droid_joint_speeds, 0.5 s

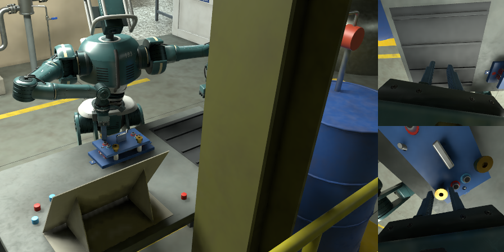R joints 96 37 -104 134 -95 79 -164, 293 -108 86, 1 0 -100, 99 -16 1, 38. L joints 126 83 -119 118 -83 94 34, 358 382 168, -1 0 -100, -1 -100 0, 30. Torso joints 411. Base. Camera 1831 -435 1041, -78 38 -50, 40 91 6

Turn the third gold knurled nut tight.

[-0.02, 0.00, 0.03, 0.00, 0.00, 0.03, 1.52, 0.77, 0.00, 0.00, 0.00, 0.00, 0.00, 0.01, 0.00, 0.73, -0.002, 0.000, 0.000, 0.000]
